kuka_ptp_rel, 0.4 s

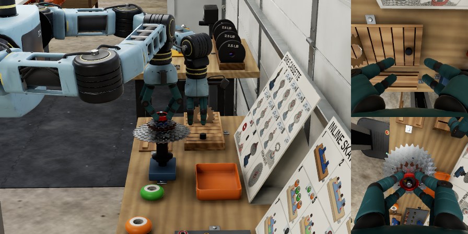R joints 91 27 -83 100 -88 97 -118, 444 -53 169, 0 0 -100, 98 20 0, 20, tips 19 -18 131, 19 18 130, -19 16 130, -19 -17 130. L joints 87 28 -93 80 -91 85 -38, 537 119 81, 0 0 -100, 0 -100 0, 51, tips 18 33 117, 19 -34 117, -19 -33 117, -19 33 117. Torso joints 706. Base. Camera 502 -1459 682, -2 94 -35, 100 1 -2

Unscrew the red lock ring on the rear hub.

R: PTP_REL {A1 -0.33, A2 -0.17, A3 0.38, A4 -0.30, A5 0.01, A6 0.45, A7 -32.68}
R: GRIP(5.3)
L: PTP_REL {A1 0.01, A2 0.02, A3 -0.01, A4 0.10, A5 -0.02, A6 0.00, A7 0.07}
L: GRIP(50.2)
